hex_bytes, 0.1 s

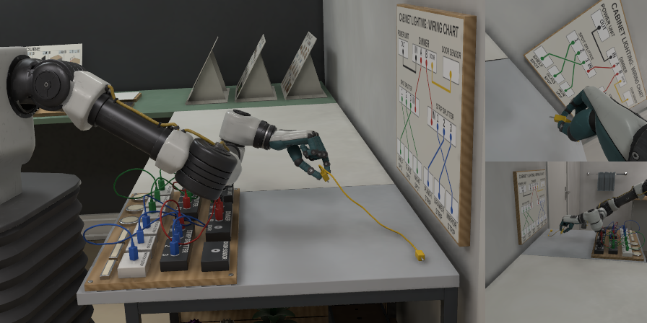R 160 442 1562, 51 80 -33, 85 -52 6, 2, tips 15 34 124, 16 57 125, 7 45 63, -10 43 56, -22 42 51. Base. Camera 1363, -1 25 97, 100 6 0

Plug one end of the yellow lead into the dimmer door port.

7FE7FE7F7800800800FFF800800800800800800800800800800800800800800800800800800
